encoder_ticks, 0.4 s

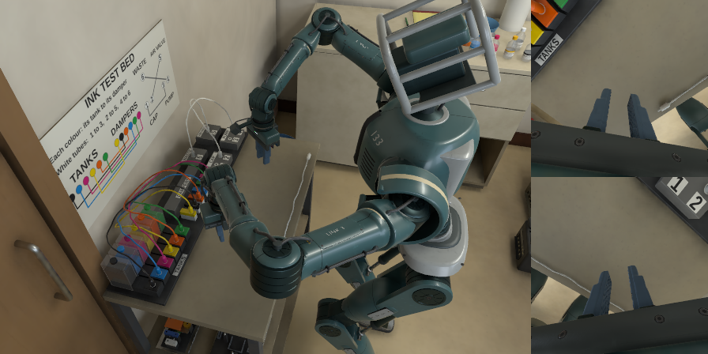R joints 113 24 -119 102 108 -67 20, 442 -78 107, 2 2 -100, 76 -65 0, 25. L joints 108 51 -113 107 99 -78 -1, 447 231 107, 1 -1 -100, -81 -58 0, 25. Torso joints 359. Base. Camera 142 836 986, 22 -67 -71, -96 -28 -3
3337,2321,697,3209,3273,1289,2272,25,3277,2623,765,3263,3170,1161,2035,25,359,0,0,2048

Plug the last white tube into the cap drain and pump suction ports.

3348,2330,675,3251,3292,1162,2158,25,3284,2540,747,3317,3173,1053,2045,25,359,0,0,2048
